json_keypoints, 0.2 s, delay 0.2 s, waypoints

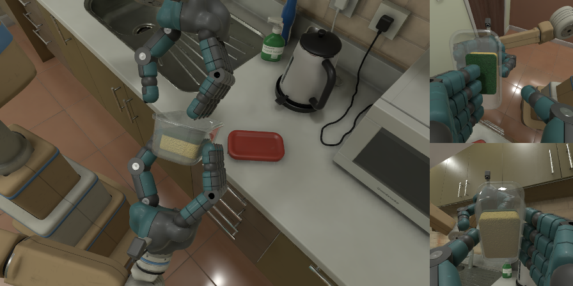R 544 123 326, -14 83 53, 99 17 0, 69, tips 0 -50 180, 43 45 183, 14 45 183, -14 45 183, -43 45 183. L 487 190 365, 13 -73 -67, -99 -17 -1, 71, tips 0 50 180, 43 -47 183, 14 -47 183, -14 -47 183, -43 -47 183. Camera 703 -85 757, -24 48 -84, 88 48 2
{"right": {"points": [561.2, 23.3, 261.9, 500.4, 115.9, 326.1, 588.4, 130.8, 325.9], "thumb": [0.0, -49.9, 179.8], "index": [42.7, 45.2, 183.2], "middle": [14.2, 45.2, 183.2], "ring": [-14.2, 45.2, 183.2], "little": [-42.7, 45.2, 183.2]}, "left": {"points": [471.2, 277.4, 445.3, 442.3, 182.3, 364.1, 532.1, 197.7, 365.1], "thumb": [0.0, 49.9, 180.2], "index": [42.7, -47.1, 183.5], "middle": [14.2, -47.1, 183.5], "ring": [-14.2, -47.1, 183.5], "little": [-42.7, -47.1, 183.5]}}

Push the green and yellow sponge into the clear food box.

{"right": {"points": [560.8, 23.5, 261.6, 507.9, 117.6, 325.8, 581.2, 129.5, 325.8], "thumb": [0.0, -27.1, 176.2], "index": [42.7, 35.0, 182.5], "middle": [14.2, 35.0, 182.5], "ring": [-14.2, 35.0, 182.5], "little": [-42.7, 35.0, 182.5]}, "left": {"points": [467.5, 292.8, 455.2, 432.7, 196.4, 373.8, 535.8, 214.8, 375.4], "thumb": [0.0, 58.9, 180.2], "index": [42.7, -55.1, 183.5], "middle": [14.2, -55.1, 183.5], "ring": [-14.2, -55.1, 183.5], "little": [-42.7, -55.1, 183.5]}}
